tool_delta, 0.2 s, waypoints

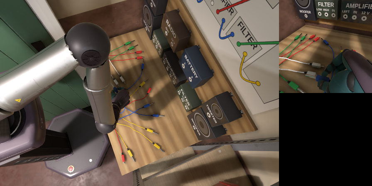R -85 827 277, -35 77 54, 84 0 54, 1, tips 16 36 125, 16 59 126, 7 45 63, -10 43 56, -22 42 51. Base. Camera 892, 4 95 30, 100 -4 0

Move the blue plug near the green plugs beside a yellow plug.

R493508488483500521499t501510497i501490497m500500500r500499500l501499501 B500500500
